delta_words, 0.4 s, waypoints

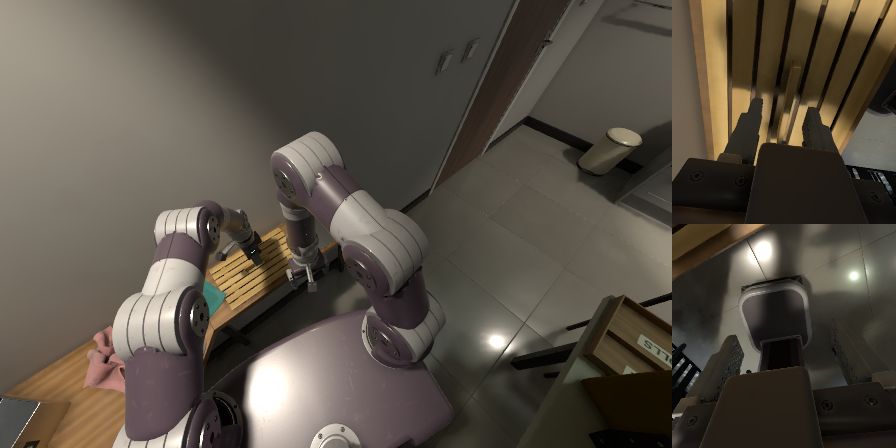R -82 745 324, 0 100 0, 90 0 44, 94. L -298 812 431, 0 100 0, 64 0 -77, 44. Base. Head -26 54. Camera 1672, 0 81 58, 100 0 0

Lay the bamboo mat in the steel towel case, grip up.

R right 0 tipaway 0 L right 1 down 14 near 1 close 4
